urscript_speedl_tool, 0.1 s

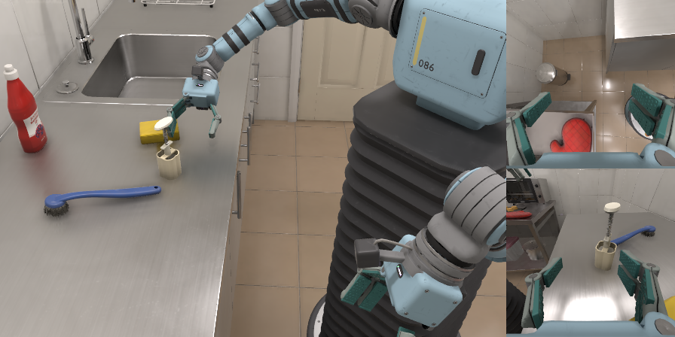R -149 643 951, -15 34 -93, -99 0 16, 92. L 133 531 321, -42 90 -11, 5 14 99, 120. Camera 719, 0 62 78, 100 0 0

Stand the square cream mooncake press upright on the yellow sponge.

speedl(in_tool([-0.016, 0.039, 0.077, -0.15, -0.01, 0.06]), a=5) # right
rq_move(60) # right
speedl(in_tool([0.000, 0.000, 0.000, 0.00, 0.00, 0.00]), a=5) # left
rq_move(0) # left
